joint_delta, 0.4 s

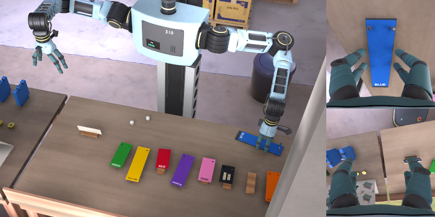R joints 151 85 -133 109 -79 105 114, 388 -413 265, 0 0 -100, 0 100 0, 112, tips 19 -66 131, 19 66 131, -19 66 131, -19 -66 131. L joints 99 122 -118 113 -103 73 -11, 236 539 21, 0 0 -100, 100 -9 0, 63, tips 19 39 131, 19 -40 131, -19 -40 131, -19 39 131. Torso joints 702. Base. Camera 1420 551 1352, -64 -27 -72, -39 92 0

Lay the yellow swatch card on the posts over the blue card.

R499500499500499499500500 L518492560571513586633501t500501500i500500500m500501500r500501500 B500500500
